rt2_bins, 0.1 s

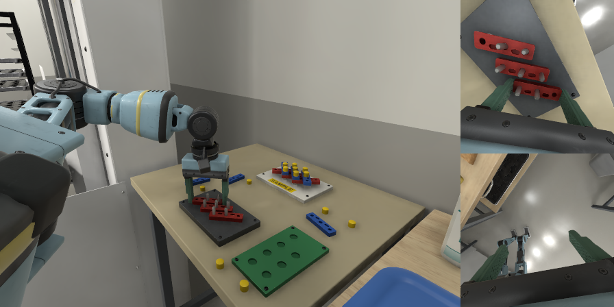R 415 -379 296, 0 0 -100, 0 -100 0, 110. L 256 588 30, 0 0 -100, -98 17 0, 81. Base. Camera 317 -4 388, 0 93 -36, 100 -1 -2

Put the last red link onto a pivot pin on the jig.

0 128 128 128 128 128 128 0 128 128 128 128 128 128 41 128 128 128
